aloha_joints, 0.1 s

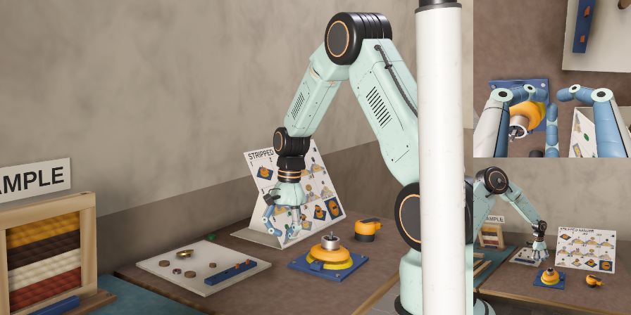R joints 29 27 107 7 40 -1, 405 -225 932, 0 2 -100, 84 -53 -1, 16, tips 0 -16 133, 14 9 133, -14 8 133. Torso joints 288. Base. Camera -204 850 1365, 57 -80 -18, -81 -59 3
[0.503, 0.474, 1.875, 0.116, 0.701, -0.025, 0.12, 0.000, -0.016, 0.133, 0.014, 0.009, 0.133, -0.014, 0.008, 0.133, 0.288, 0.000, 0.000, 0.000]

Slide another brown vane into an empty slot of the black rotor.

[0.390, 0.509, 1.852, 0.085, 0.666, 0.136, 0.11, 0.000, -0.016, 0.133, 0.015, 0.008, 0.133, -0.013, 0.008, 0.132, 0.288, 0.000, 0.000, 0.000]
